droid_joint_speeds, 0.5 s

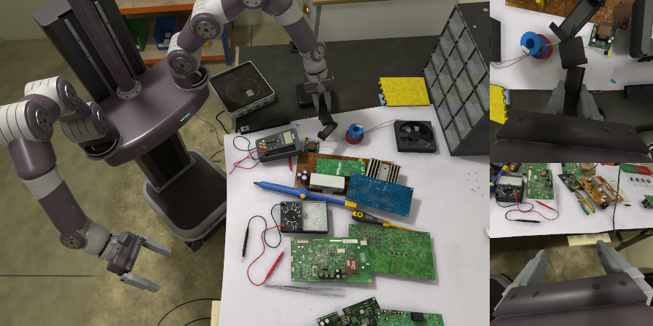R joints 32 16 34 104 97 42 12, 503 -291 912, 69 35 -63, 64 -71 31, 94. L joints 43 39 6 104 39 21 51, 432 465 837, 33 0 -94, -73 -63 -25, 27. Torso joints 627. Camera 856 -208 1777, -42 29 -86, 69 72 -9

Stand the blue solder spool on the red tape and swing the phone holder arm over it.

[0.00, 0.00, 0.00, 0.00, 0.00, 0.00, 0.00, 0.00, 0.04, 0.35, -0.22, -0.46, -0.52, 0.18, 0.82, 0.75, 0.000]
